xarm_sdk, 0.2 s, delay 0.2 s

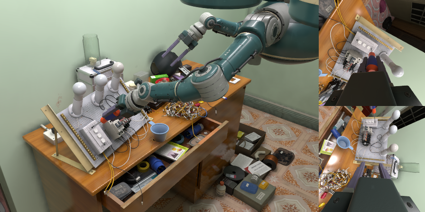R 439 96 431, 44 57 -69, 75 19 63, 42. L 409 467 330, 75 15 -64, 38 70 60, 25. Camera -317 1025 909, 56 -65 -51, -75 -66 0
right.set_servo_cartesian([439.5, 96.2, 431.1, 137.7, -20.5, 121.8])
right.set_gripper_position(451)
left.set_servo_cartesian([409.2, 467.1, 330.1, 136.9, 28.3, 127.8])
left.set_gripper_position(268)

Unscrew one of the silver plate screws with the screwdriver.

right.set_servo_cartesian([439.7, 96.1, 431.1, 137.8, -20.5, 121.8])
left.set_servo_cartesian([409.2, 466.8, 330.4, 132.2, -12.8, 88.5])
left.set_gripper_position(0)
